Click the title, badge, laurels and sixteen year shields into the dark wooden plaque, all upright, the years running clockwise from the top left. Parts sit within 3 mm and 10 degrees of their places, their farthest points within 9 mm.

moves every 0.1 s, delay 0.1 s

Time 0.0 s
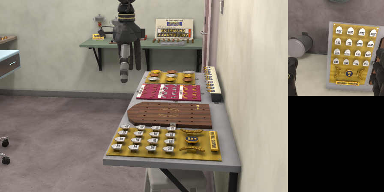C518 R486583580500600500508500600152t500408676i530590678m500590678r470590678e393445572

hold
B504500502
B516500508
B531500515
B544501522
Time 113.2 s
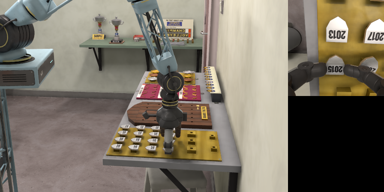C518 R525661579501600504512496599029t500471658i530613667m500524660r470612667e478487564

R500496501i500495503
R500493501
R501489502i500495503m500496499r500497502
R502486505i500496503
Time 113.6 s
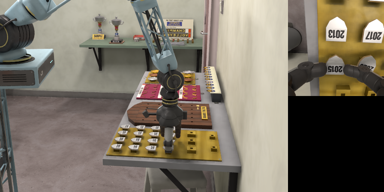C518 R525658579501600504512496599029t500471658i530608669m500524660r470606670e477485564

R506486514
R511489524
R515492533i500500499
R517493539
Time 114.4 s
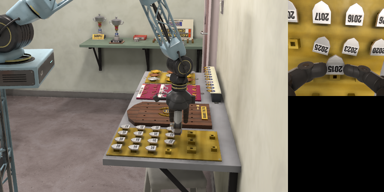C518 R538652608500600504512496599029t500471658i530606671m500524660r470604672e481484582

R522499550
R522500549
R522501549501500499500
R521503549
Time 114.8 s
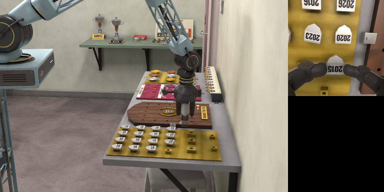C518 R545652626500600504512496599029t500471658i530605672m500524660r470604672e484488592

R520503546
R518504542
R516504536
R513506530
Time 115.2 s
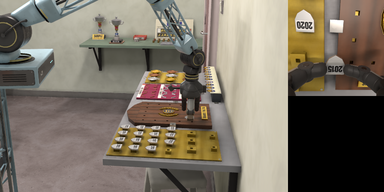C518 R554653647500600504512496599029t500471658i530604672m500524660r470604672e488497606

R510508522
R506510514
R503509506
R500507502
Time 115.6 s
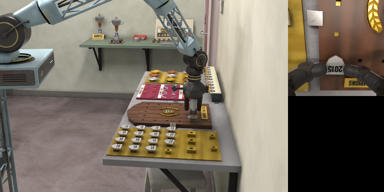C518 R557657654501600505512495599029t500471658i530604672m500524660r470604672e490501610

R499504500
hold
hold
hold
hold
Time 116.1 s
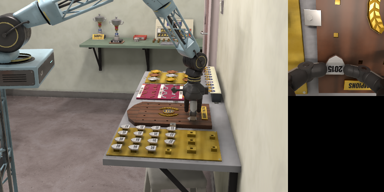C518 R557658654501600505512495599029t500471658i530604672m500524660r470604672e490503611

hold
R500501499500499500500
R500503499
R500504500
R500504500
R500503500
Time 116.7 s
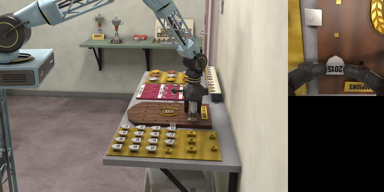C518 R557660654501600505511495599029t500471658i530604672m500524660r470604672e491504611

hold
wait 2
R500500500t500501499m500498499
Rt500499500m500499500
Rm500501500
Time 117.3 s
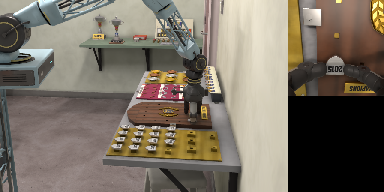C518 R557660654501600505511495599029t500471658i530605672m500524660r470604672e491504611

Rt500499500
Rt500498500m500502500
Rt500498500m500502500
Rm500502500
hold
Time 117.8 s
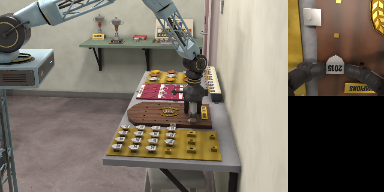C518 R557660654501600505511495599034t500469658i530605672m500526661r470604672e491504611

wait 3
R499498500501500500500
Rt500505500i500520485m500496499r500520485
R499497499t500509500m500494499
Rt500512500
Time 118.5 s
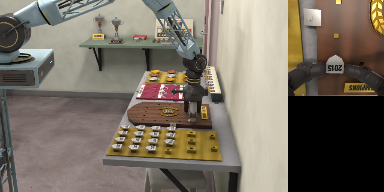C518 R556660654501600506511494599028t500472658i530618662m500524660r470618662e491503610

R500498500t500504500m500495500
Rt500502500m500495500
R500500500t500501500
R500502500t500502500
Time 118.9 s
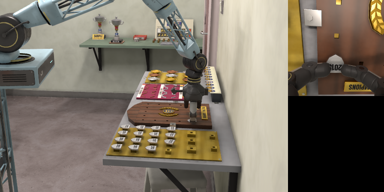C518 R556659654501600506511494599017t500478658i530624657m500518660r470624657e491503610

R500504499t500499499m500499500
R500506500t500500499i500499501m500499500r500499501
R500508500i500498502r500498502
R500511500i500497503r500497503
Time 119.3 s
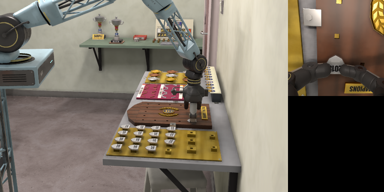C518 R557661654501600506511494599015t500479657i530624657m500517659r470624657e491504610

R500515500
R500519500i500498502r500498502
R500521500
R500522500
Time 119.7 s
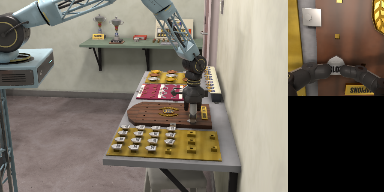C518 R557662654502600505511494599015t500479653i530621660m500517657r470621660e491505611

Ri500501499
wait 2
R500518501t500499505m500499504
R500515501t500495505i500501499m500504504r500501499
R500508501t500491505i500502498m500510504r500503497
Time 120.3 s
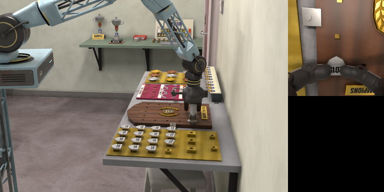C518 R557662654502600505511494599015t500479653i530622659m500517656r470621660e491505611

R499501499t500490506m500512504r500504497
R497492495501501501500t500488506i500502498m500514504
R493485489501502500500t500490504m500512503
R488485477501504500500t500493502m500505501
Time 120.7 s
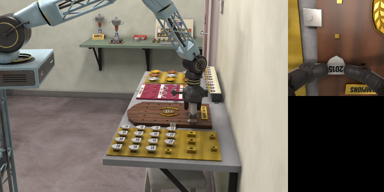C518 R556660653501600506511494599031t500472657i530624658m500527660r470624657e491504610

R483491467501505500500t500499500m500499500
R480497459501505500500t500501500m500498500
R477500455500506500500
R476500454500506500500
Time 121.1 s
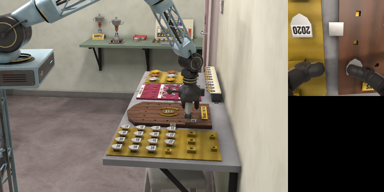C518 R549656638502600507519493598039t500467658i530625657m500530660r470625657e487493599

R475502454500506501500
R475503453501506501500
R476503454501507500500
R478503457500506500500
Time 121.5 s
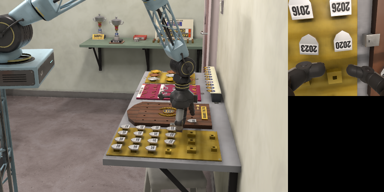C518 R540657621502600507527492596039t500468658i530625657m500530660r470625657e484489590

R480503461500505501500
R483503467500504501500
R485503472500504500500
R488502478500503500500
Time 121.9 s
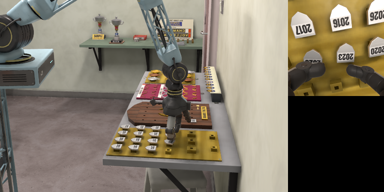C518 R531658602503600508535492593039t500468658i530625657m500530660r470625657e481485578

R491502483500503500500
R494501488
R496501493
hold
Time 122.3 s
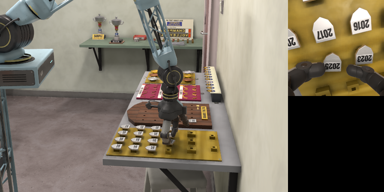C518 R528659596504600508538491592039t500468658i530625657m500530660r470625657e480485575

hold
hold
R500501500
R499502500500499500500
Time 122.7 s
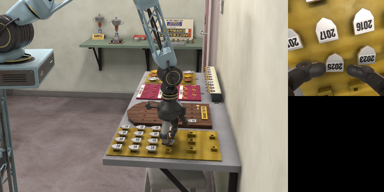C518 R527659595504600508538491592039t500468658i530625657m500530660r470625657e480485574

R499504500
R499505500500498500500
R500505500
R500503500
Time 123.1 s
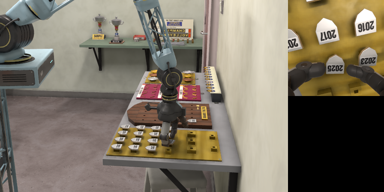C518 R527661595503600508536492593039t500468658i530625657m500530660r470625657e480486574

R500502500
Rt500502500m500498500
R500500500t500505500m500495500
Rm500495500
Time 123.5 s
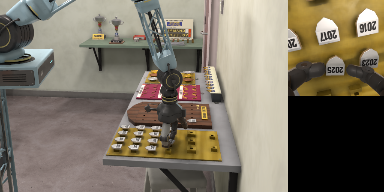C518 R527661595503600508536492593037t500469658i530625657m500529660r470625657e481487574

Rt500504500m500495500
Rt500498500m500495500
Rt500500499m500498499
Rt500502498i500495505m500496498r500496503
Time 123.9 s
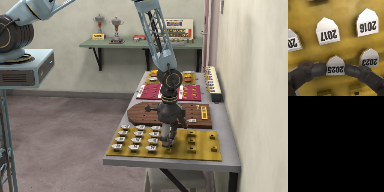C518 R527661595503600508536491593031t500470659i530625657m500525661r470625657e481487574

Ri500493506r500493506
Rt500504499i500493506m500496499r500493506
Ri500493506m500496499r500492506
Ri500497502r500492506
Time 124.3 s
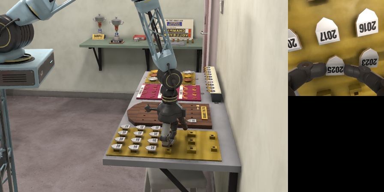C518 R527661596503600508536491593030t500471658i530617664m500524660r470619662e481487574

R500499500r500493505
R500499500i500499501r500493505
R500497500i500496503
R500493501
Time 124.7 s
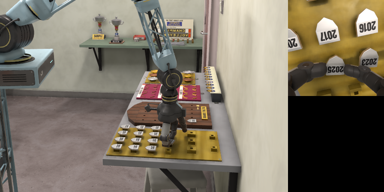C518 R527661595503600508536491593030t500471658i530614666m500524660r470610669e480486574

R500488503t500503499i500498501m500495498r500498501
R501485507500499500500
R502487517i500500499
R503490528500498500500i500497502r500498501
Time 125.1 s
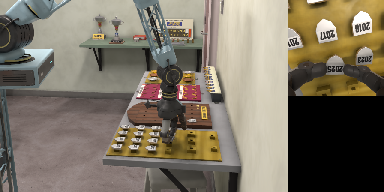C518 R527656597503600508535491593029t500471658i530611668m500524660r470607671e478482576

R503493538i500495503
R503494544499497500500i500494503r500498501
R503495549499496501500
R504496553
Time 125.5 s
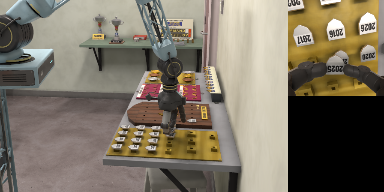C518 R528653614503600507532492595029t500471658i530605671m500524660r470605671e479481589

R504497555500497500500
R504498555500496500500e501502543
R504498556500496500500e501504542
R504498556500497500500e500505540
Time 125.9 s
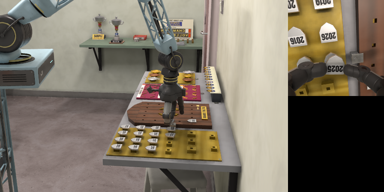C518 R530652637502600507527493596029t500471658i530604671m500524660r470604672e480482606

R505499554499497499500e500507536
R505499555499497499500e500509535
R504500555500496500500e500510534
R504500555500496500500e499511534
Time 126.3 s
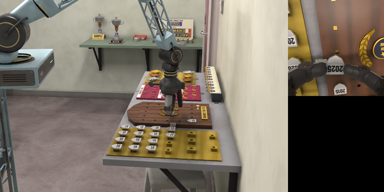C518 R531652657502600506523494597029t500471658i530604671m500524660r470604672e480484618

R504501555500497500500e499513534
R504501555500497500500e498514533
R504502555500497500500e499516532
R504502554500497499500
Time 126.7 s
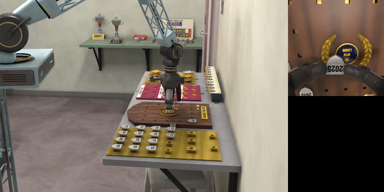C518 R532652684501600505518495598029t500471658i530604671m500524660r470604672e479492636

R504503551500497499500
R504503547500497500500
R503504540500497500500
R502505534
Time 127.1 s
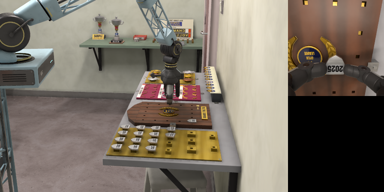C518 R534653702501600505514495599029t500471658i530604671m500524660r470604672e478498645

R501508525501498499500
R501509517
R501509507
R501506503500500500500
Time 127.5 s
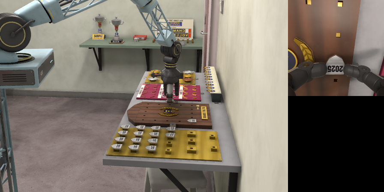C518 R534657714501600505511495599029t500471658i530604671m500524660r470604672e478505652

R500504500
hold
hold
hold
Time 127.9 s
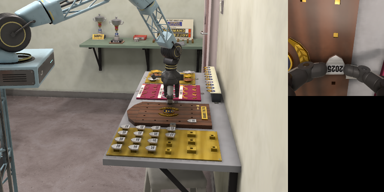C518 R534658715501600505511495599029t500471658i530604671m500524660r470604672e479506652

hold
R499499499
R499500499
R500503499
R500505500
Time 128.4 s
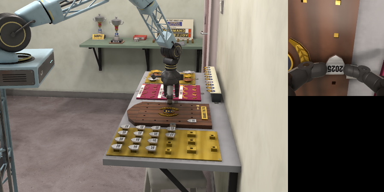C518 R534658714501600505511495599029t500471658i530604671m500524660r470604672e479506652

R500504500
hold
hold
hold
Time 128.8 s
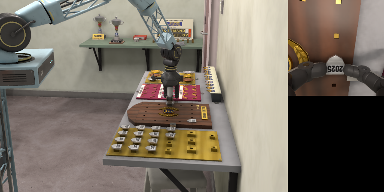C518 R534660714501600505511495599029t500471658i530604671m500524660r470604672e479507653

R500500500t500502499m500498499
Rt500501500m500499500
Rt500499500m500501500
hold
Rt500498500m500502500
Ri500510494m500504500r500510494
Rt500499500i500513492r500515490
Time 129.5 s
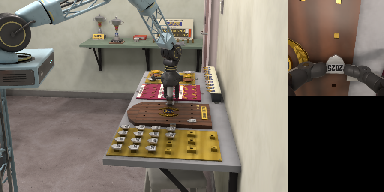C518 R534660714501600505511495599031t500470658i530604671m500525661r470605671e479507653

Ri500513491r500515489
Ri500511492r500511491
R499499499501500500500i500508493r500507494
R499498499t500505500i500507495m500496500r500505496
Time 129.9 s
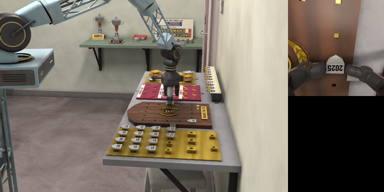C518 R534660714501600505511495599035t500470658i530618662m500528661r470620661e479507653

Rt500509500m500492500
R500498500t500511500m500489500
Rt500500499i500499501m500499499r500499501
Rt500497500i500499500m500499500r500499500
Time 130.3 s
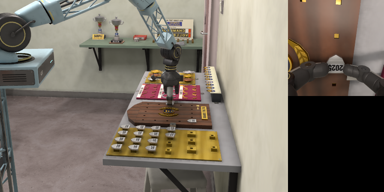C518 R534659714501600506511494599019t500478658i530625657m500520661r470625657e479506652

Rt500499500m500497500
R499502499t500503500i500501499r500501499
R499503499t500505500
R500506500t500502499i500500501m500499499r500504496
